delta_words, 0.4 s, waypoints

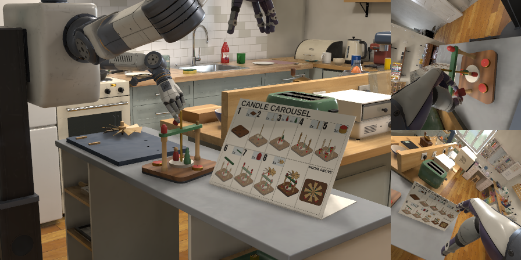R 137 58 1395, 0 100 0, 80 0 60, 96, tips 15 -12 123, 21 106 124, 4 106 125, -13 107 122, -28 104 102. L -67 394 1863, 39 91 13, -15 -8 99, 6, tips 16 -33 124, 15 -63 125, 7 -45 62, -10 -42 56, -22 -41 51. Base. Camera 563, 0 23 97, 100 0 0

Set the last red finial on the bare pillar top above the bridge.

R right 0 L right 40 up 25 near 16 tipaway 1 cw 1 tipright 18 close 6t500489497i502513496m500500500r500500500l501501501 B500500500
